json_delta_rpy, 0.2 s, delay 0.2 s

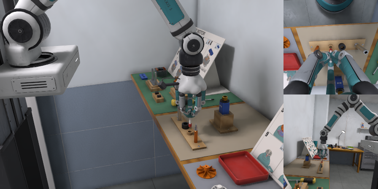R 561 5 92, 0 1 -100, 74 67 0, 1, tips 0 -8 144, 8 -3 145, 5 7 144, -5 7 144, -8 -3 144. Base. Camera 372 -875 550, 2 92 -39, 100 -5 -6

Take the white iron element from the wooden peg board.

{"arm": {"position": {"x": 30.9, "y": 11.8, "z": 29.6}, "grip": 0.11}}
